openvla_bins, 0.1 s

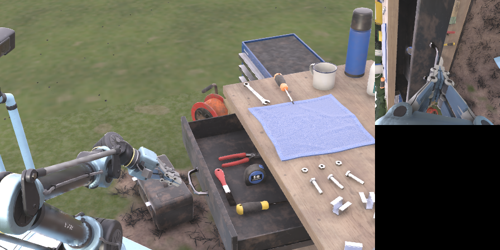R -42 173 1577, 76 41 50, -60 74 31, 0. Camera 1849, -7 -83 -55

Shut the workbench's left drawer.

136 130 131 129 129 127 0
